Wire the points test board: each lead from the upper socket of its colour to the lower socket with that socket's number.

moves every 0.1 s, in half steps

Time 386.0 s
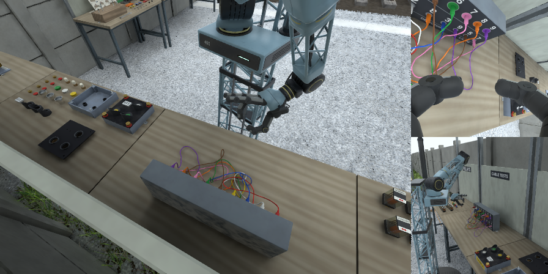C552 R534634373420551470441426531038t500468658i530625657m500530660r470625657e535502362

done
